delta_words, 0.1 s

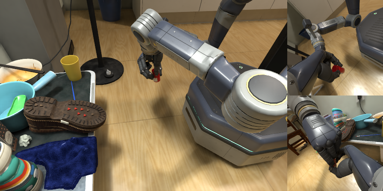R 60 432 541, 42 54 -73, -87 0 -49, 20, tips 19 29 124, 23 65 126, 7 62 125, -10 43 56, -22 42 50. L 65 403 536, 9 99 -6, -14 -5 -99, 8, tips 16 -31 123, 17 -63 124, 6 -45 63, -10 -43 55, -22 -42 51. Camera 794, 2 71 70, 100 -3 0

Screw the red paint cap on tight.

R right 1 tipaway 0 close 15t500534485i498480493m499484492r500500500l501499500 L left 1 tipaway 0 close 8t500484495i502516494m500500500r500500500l501501501
